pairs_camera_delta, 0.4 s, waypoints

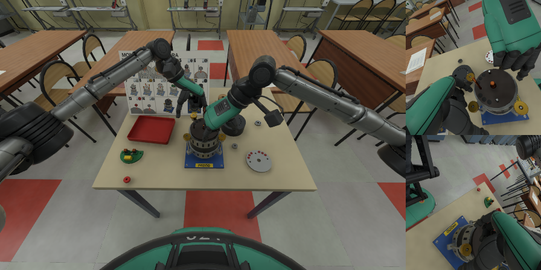R 53 1 465, 13 47 87, -96 28 -1, 59, tips 14 -3 125, 15 97 126, 6 44 75, -10 40 66, -21 39 60. L -39 -77 534, -10 80 59, -95 10 -30, 58, tips 15 3 125, 15 -97 126, 7 -43 74, -10 -40 66, -22 -39 60. Base. Head 0 48. Camera 1366, 0 -63 -78

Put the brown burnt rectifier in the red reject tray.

R: position x=+0 y=+7 z=+9 rotation rx=+0.1 ry=+0.0 rz=+0.0 grip=-1 thumb thumb_x=+0 thumb_y=+0 thumb_z=+0 index index_x=+0 index_y=+0 index_z=+0 middle middle_x=+0 middle_y=+0 middle_z=+0 ring ring_x=+0 ring_y=+0 ring_z=+0 little little_x=+0 little_y=+0 little_z=+0 | L: position x=+0 y=+3 z=+4 thumb thumb_x=+1 thumb_y=+1 thumb_z=+0 middle middle_x=+0 middle_y=+0 middle_z=+0 ring ring_x=+0 ring_y=+0 ring_z=+0 little little_x=+0 little_y=+0 little_z=+0 | base forward=+0 left=+0 turn_left=+0.0
